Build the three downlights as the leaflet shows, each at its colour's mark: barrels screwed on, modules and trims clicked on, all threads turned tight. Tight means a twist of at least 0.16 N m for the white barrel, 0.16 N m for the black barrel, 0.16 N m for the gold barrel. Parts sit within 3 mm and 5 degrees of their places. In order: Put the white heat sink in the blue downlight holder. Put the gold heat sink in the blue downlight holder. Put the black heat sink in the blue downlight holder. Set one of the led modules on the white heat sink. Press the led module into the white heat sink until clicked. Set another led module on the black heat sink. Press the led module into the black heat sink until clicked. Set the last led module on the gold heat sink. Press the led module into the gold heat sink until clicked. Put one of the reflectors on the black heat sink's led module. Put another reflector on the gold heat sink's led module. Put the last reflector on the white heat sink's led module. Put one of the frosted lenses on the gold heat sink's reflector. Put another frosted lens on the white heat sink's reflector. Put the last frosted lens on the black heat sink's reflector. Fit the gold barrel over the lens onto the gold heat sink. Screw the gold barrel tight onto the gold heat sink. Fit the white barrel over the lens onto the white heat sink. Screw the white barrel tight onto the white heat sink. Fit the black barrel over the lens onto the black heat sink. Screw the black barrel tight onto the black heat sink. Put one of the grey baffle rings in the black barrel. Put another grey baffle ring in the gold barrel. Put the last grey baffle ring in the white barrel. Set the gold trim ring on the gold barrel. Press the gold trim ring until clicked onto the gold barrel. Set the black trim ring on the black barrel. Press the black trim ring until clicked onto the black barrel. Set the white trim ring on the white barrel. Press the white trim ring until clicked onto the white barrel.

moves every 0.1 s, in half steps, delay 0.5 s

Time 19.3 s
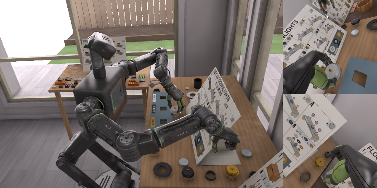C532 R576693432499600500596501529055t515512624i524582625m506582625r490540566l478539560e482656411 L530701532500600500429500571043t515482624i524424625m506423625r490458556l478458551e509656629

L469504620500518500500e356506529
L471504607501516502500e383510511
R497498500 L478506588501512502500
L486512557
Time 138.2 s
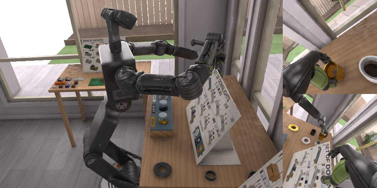C532 R582645531500600500547500588065t515507624i524587625m506587626r490540566l478539559e535618447 L614718628500600500400500498051t515487625i524421626m506421625r490460561l479461555e517646640

L397460433500514500500
L392468430501516502500r499499499l500499499e460472537
L390476428500518503500e470476526
L392482427500518503500
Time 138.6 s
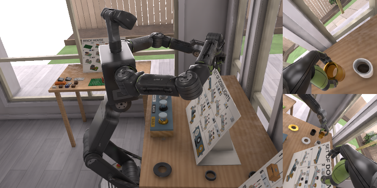C532 R582645531500600500547500588065t515507624i524587625m506587626r490540566l478539559e535618447 L605704622501600500400501503051t515487625i524421626m506421625r490460558l479461553e509635652

L399482420500520500500t500478496r500498499l500499499
L401486413500520500500
L405486408500520503500e514494488
L406486404500522503500e524490479
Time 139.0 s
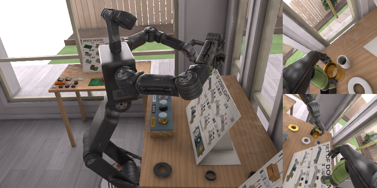C532 R582645531500600500547500588065t515507624i524587625m506587626r490540566l478539559e535618448 L583697607501600501401501514051t515487625i524421626m506422625r490459557l478459552e500629660

L409484401500522500500e535492467
L412486399500520500500e548494451
L418486396500518500500e557494440
L423486392498518501500e562496422
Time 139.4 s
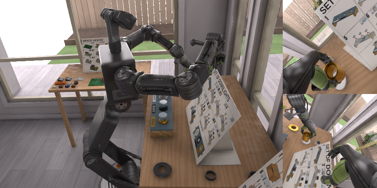C532 R582645531500600500547500588065t515507624i524587625m506587626r490540566l478539559e535618448 L561694590501600500404501528051t514487624i524421626m506421625r490457556l478458551e499628661

L427486388498518501500e565496407
L430488386500516500500e565496388
L430488386500516500500e557500377
L432492387500514500500e546500370
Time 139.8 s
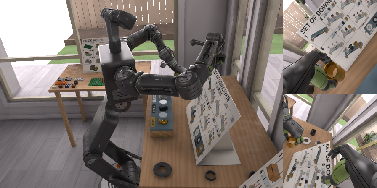C532 R582645531500600500547500588065t515507624i524587625m506587626r490540566l478539559e535618448 L542691569501600500409500542051t514487624i524421626m506421625r490457556l478458551e509626652

L436494399498510501500
R497498503 L447500417498508501500t502478496m501510497e520522401
L463510448e512548437
L479516473e505556466
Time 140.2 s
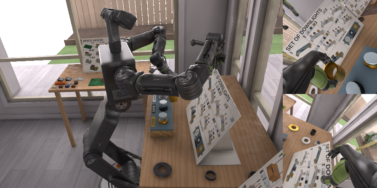C532 R582645531500600500547500588065t515507624i524587625m506587626r490540566l478539559e535618448 L527688544500600500415500553051t514487624i524421626m506421625r490457556l478458551e523626629

L492510491e500534484
Le500514497
hold
hold
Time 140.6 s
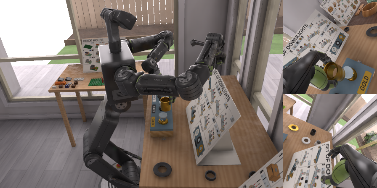C532 R582645530500600500547500588065t515507624i524587625m506587626r490540566l478539559e535618448 L515688524500600500419499559051t514487624i524421626m506421625r490457556l478458551e528630607

Lt503478496i498511498m499510498
L495500504e498514501
L494502505500500503500e499524508
L494502505498500504500e498528510
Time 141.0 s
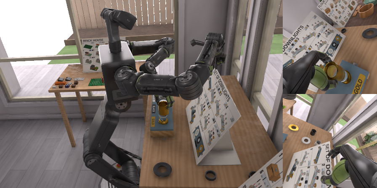C532 R582645531500600500547500588065t515507624i524587625m506587626r490540566l478539559e535618448 L514690522500600500419500559051t514487624i524421626m507421625r490457556l478458551e528635605

L495502504498500504500e498526510
L495504504e498530510
L497506503e497530505
L497510503e496526501
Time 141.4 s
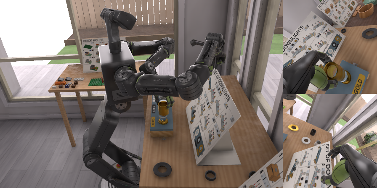C532 R582645531500600500547500588065t515507624i524587625m506587626r490540566l478539559e535618448 L513691522499600500419500559051t515487624i523421625m506421625r490457556l478458551e528637606

L497510503t500479497e496526501
L498510501e495530504
L498508501e494530502
L497508503e494528502
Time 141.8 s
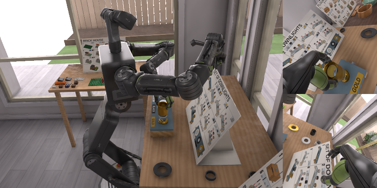C532 R582645531500600500547500588065t515507624i524587625m506587626r490540566l478539559e535618448 L513692522497600499420498559051t516487624i523421625m506421625r490457556l478458551e527644607

L497510503e494526502
L497510503e493528504
L498508501e492526499
L497508500e493526501
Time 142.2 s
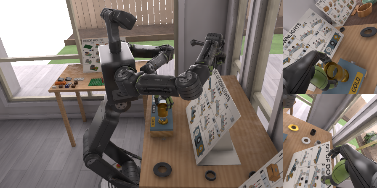C532 R582645531500600500547500588065t515507624i524587625m506587626r490540566l478539559e535618448 L513694522497600499420498559051t515487624i523421625m506422625r490457556l478458551e526650608

L498508501e492524499
L497508503
L497508503
L496510501
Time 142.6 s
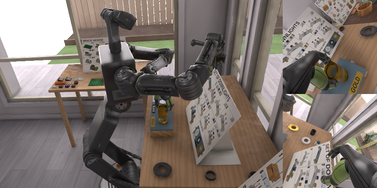C532 R582645531500600500547500588065t515507624i524587625m506587626r490540566l478539559e535618448 L513697522497600499420498559051t515487624i523421625m506422625r490457556l478458551e525655608

L498510501
L498508501
L498508501
L497508503
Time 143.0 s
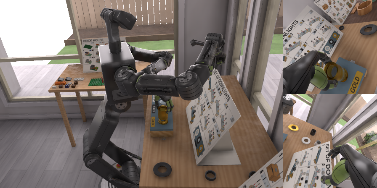C532 R582645531500600500547500588065t515507624i524587625m506587626r490540566l478539559e535618448 L513699522497600499419498559051t515487624i523421625m506422625r490457556l478458551e524659609

L497508503
L498510501
L498508501
L497504503
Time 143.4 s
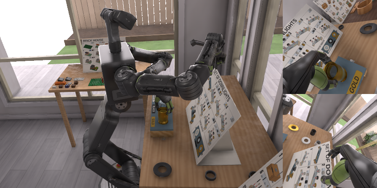C532 R582645531500600500547500588065t515507624i524587625m506587626r490540566l478539559e535618448 L513701522497600499420498559051t515487624i523421625m506422625r490457556l478458551e523660609

hold
L498498501
hold
hold
